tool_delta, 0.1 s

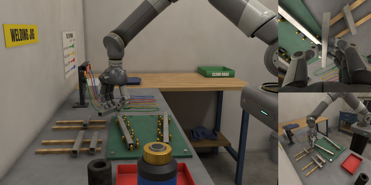R -107 329 1057, -4 100 3, -83 -5 56, 15, tips 0 -20 175, 30 17 178, 0 18 178, -30 18 178. Base. Camera 417, 0 25 97, 100 0 0

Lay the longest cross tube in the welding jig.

R484485499500499519486t500517492i500490496m500491497r500490497 B500500500
